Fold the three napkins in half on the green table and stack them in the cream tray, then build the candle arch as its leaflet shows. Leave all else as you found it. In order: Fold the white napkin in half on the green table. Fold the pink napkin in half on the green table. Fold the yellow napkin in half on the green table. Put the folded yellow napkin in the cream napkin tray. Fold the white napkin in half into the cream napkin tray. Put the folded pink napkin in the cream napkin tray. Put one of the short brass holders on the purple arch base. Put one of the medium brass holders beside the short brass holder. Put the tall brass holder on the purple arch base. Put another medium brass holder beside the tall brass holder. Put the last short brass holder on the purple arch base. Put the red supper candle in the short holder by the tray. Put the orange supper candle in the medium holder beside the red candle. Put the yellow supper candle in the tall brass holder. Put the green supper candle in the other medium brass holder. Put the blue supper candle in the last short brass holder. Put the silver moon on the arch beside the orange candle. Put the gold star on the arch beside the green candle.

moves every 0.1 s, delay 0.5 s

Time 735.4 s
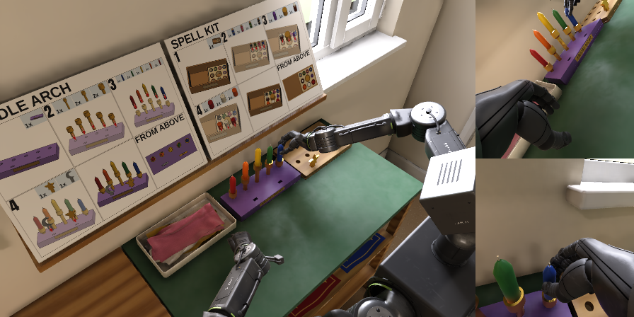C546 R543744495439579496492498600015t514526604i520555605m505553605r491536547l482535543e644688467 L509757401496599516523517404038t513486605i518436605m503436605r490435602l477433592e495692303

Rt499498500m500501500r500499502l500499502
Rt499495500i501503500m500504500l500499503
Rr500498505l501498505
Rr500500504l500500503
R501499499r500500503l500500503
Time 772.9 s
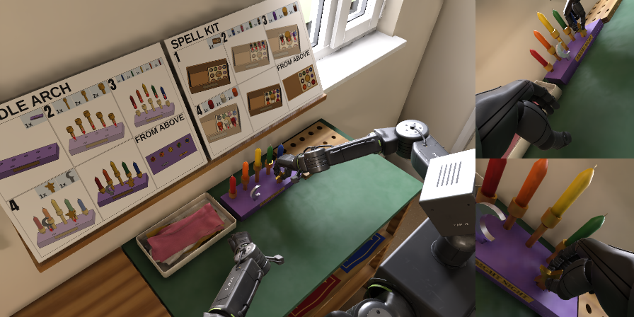C546 R542757476489599508435487575003t512533603i520549605m505549605r491536547l481536542e637704466 L509756401496599516523517404038t513486605i518436605m503436605r490435602l477433592e495693303

Rt501508497i499497499m500496498
Rt500502500i500499500m500499500
Rt500499500i500501500m500501500
Rt500498500i500501500m500501500
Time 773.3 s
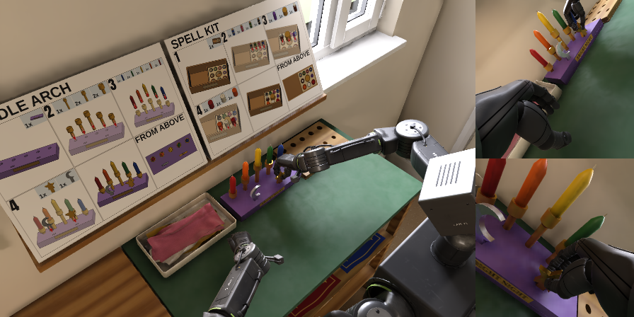C546 R542757476489599508435487575003t513533604i520549605m505548605r491536547l481536542e637704466 L509757401496599516523517404038t513486605i518436605m503436605r490435602l477433592e495693303

Rt500498500i500502500m500502500
hold
hold
Rt500497500m500501500r500500501l500499501
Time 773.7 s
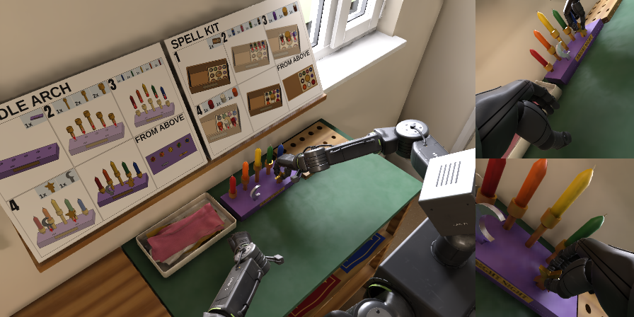C546 R542757476489599508435487575005t513532604i520550605m506549605r491536547l481536542e637704466 L509757401496599516523517404038t513486605i518436605m503436605r490435602l477433592e495693303

Rt500495500i500502500m500503500r500498505l501498504
Rt500495500i500503500m500503500r500499504l501498505
Rt500496500m500503500r500499506
hold
Rr501499503l500500501
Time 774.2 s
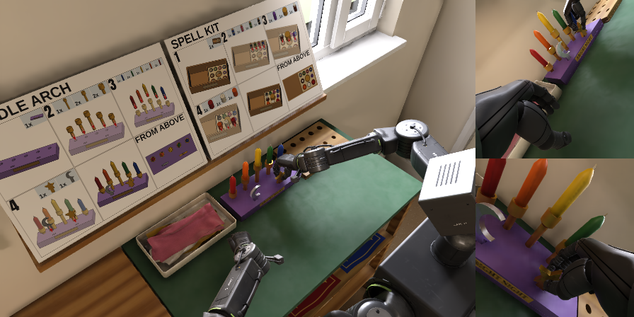C546 R542757476489599508435487575009t512530604i520552605m506551605r491536547l481536542e637704466 L509757401496599516523517404038t513486605i518436605m503436605r490435602l477433592e495693303

Rr500500501l500500501
R501498500r500500501l500500501
R501493499r500500501l500500501
R501487499l500500501
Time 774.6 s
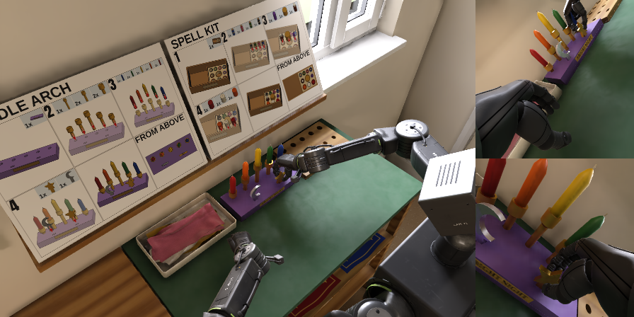C546 R542757476489599508435487575018t512524604i520555605m506555605r491534554l482533547e637704466 L509757401496599516523517404038t513486605i518436605m503436605r490435602l477433592e495693303

R501482499
R501479500
R501478500l501500501
R503477499t500498500i500502500m500502500
R509478496
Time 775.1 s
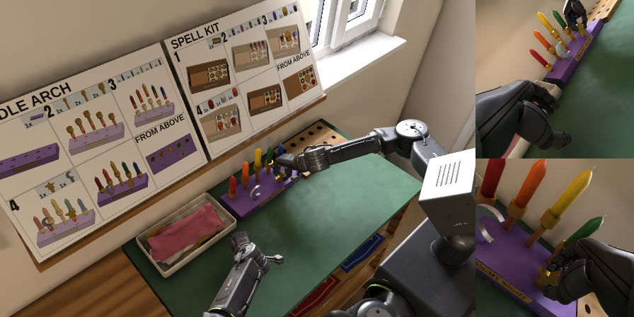C546 R542756476489599508435487575018t512524604i520555605m506555605r492534555l482533549e637704466 L509757401496599516523517404038t513486605i518436605m503436605r490435602l477433592e495693303

R515479492t500496500i500504500m500504500
R522479490499500502500t500496500i500504500
R527480489499500504500i500504500m500503500e528490503
R532483488499500506500t501494500i500506500m500505500
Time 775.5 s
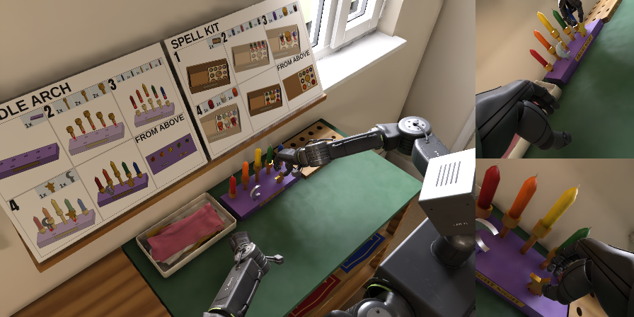C546 R542749476489599508435487575019t512524604i520555605m506555605r492534556l482533550e637702466 L509757401496599516523517404038t513486605i518436605m503436605r490435602l477433592e495693303

R537485488499499506500t501496500i500503500m500504500
R540488488498499506500t500492500i500507500m500508500
R542491487498499506500t500497500i500503500m500503500
R543495487498499506500t500493500i500507500m500507500
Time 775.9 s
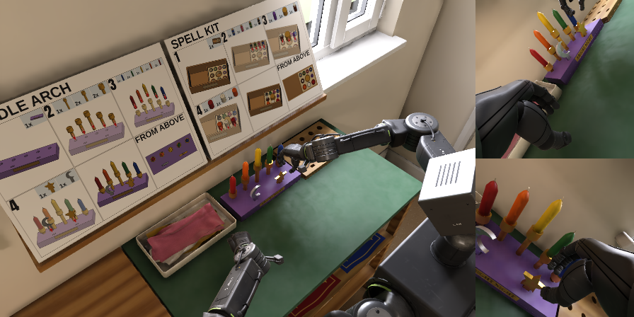C546 R548742473487599508436486575028t512519604i520560605m506560605r492534556l482533550e644698467 L509757401496599516523517404038t513486605i518436605m503436605r490435602l477433592e495693303

R542496487499499506500t500497500i500503500m500502500
R540497487499499506500t500493500i500507500m499507500
R537498488499499506500t500498500i500502500m499502500
R534499489499499505500t500493500i500507500m500507500
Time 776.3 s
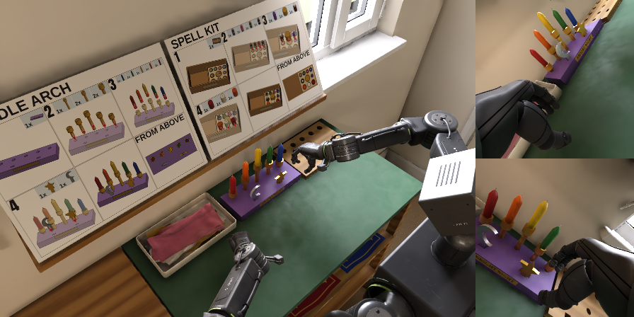C546 R560737469480598506436482575041t512512604i520566605m506567605r492534556l482533550e658697467 L509757401496599516523517404038t513486605i518436605m503436605r490435602l477433592e495693303

R529499490499499504500t500494500i500506500m500506500
R519499493
hold
hold
